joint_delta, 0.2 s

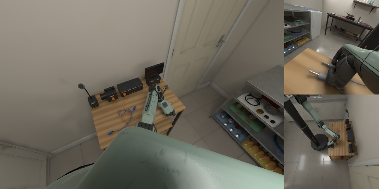R joints 84 33 56 -39 -104 140, -18 -578 857, -22 -26 -94, -74 67 0, 9, tips 23 36 128, 24 76 130, 8 52 89, -14 49 79. Torso joints 722. Base. Head -71 53. Camera 54 -70 1694, 20 -57 -80, -95 -32 0

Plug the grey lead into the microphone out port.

R500501497500501501491t502517493i503484492m500500496r500500496 B500500500
